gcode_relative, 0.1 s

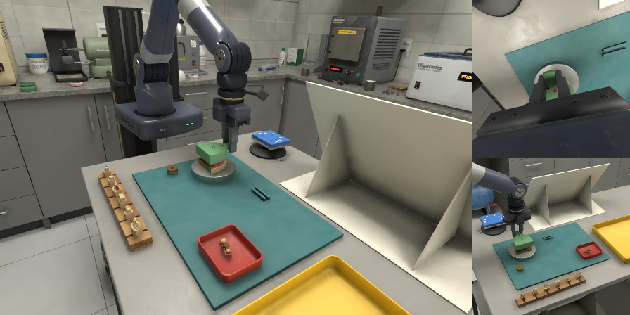R 565 -27 80, 1 0 -100, 99 -13 1, 21. Camera 1068 -458 375, -66 60 -45, 65 75 5

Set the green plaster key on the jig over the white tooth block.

G91 G1 X-0.1 Y0.2 Z-2.6 A0.0 B0.0 C0.0 S0.5
